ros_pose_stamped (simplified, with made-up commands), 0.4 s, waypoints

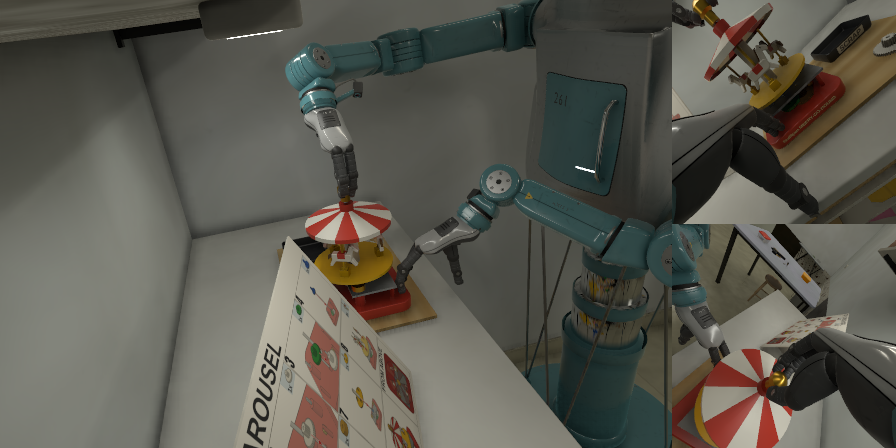R 563 -29 1043, 0 0 -100, 0 100 0, 19, tips 16 29 125, 24 63 126, 7 64 125. L 430 23 837, 15 0 -99, -99 0 -15, 96, tips 15 12 123, 23 -106 124, 6 -106 125. Base. Camera 700 712 1338, -14 -89 -44, -97 21 -13
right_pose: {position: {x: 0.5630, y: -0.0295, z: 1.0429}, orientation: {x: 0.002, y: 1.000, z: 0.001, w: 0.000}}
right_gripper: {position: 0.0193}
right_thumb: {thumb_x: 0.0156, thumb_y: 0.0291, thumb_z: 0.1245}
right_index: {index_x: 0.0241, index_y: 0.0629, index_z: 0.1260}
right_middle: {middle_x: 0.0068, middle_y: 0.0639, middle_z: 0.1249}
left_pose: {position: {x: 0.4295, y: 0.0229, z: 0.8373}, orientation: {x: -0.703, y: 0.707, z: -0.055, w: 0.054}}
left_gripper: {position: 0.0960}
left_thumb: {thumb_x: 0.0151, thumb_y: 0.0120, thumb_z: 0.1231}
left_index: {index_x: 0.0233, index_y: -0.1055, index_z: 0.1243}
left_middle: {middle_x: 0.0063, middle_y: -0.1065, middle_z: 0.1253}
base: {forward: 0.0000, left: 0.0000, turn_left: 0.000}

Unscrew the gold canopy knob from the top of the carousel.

right_pose: {position: {x: 0.5643, y: -0.0295, z: 1.0429}, orientation: {x: 0.199, y: 0.980, z: 0.000, w: 0.000}}
right_gripper: {position: 0.0239}
right_thumb: {thumb_x: 0.0158, thumb_y: 0.0275, thumb_z: 0.1245}
right_index: {index_x: 0.0244, index_y: 0.0662, index_z: 0.1259}
right_middle: {middle_x: 0.0068, middle_y: 0.0668, middle_z: 0.1250}
left_pose: {position: {x: 0.4285, y: 0.0231, z: 0.8345}, orientation: {x: -0.704, y: 0.707, z: -0.050, w: 0.049}}
left_index: {index_x: 0.0227, index_y: -0.1057, index_z: 0.1242}
left_middle: {middle_x: 0.0063, middle_y: -0.1024, middle_z: 0.1264}
base: {forward: -0.0001, left: -0.0001, turn_left: 0.000}
